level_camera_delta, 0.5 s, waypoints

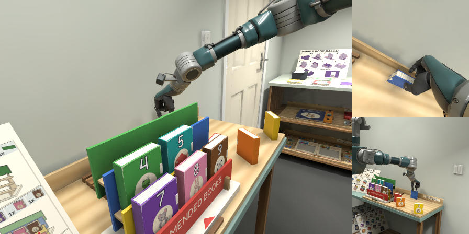R -54 255 708, -2 100 3, -71 -4 70, 20, tips 15 23 124, 15 72 126, 6 44 74, -10 40 66, -21 39 59. Base. Camera 373, -2 34 94, 100 5 0

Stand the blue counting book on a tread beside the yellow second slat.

R500513500500500500493t500504500i500494500m500500500r500500499l500500500 B500500500
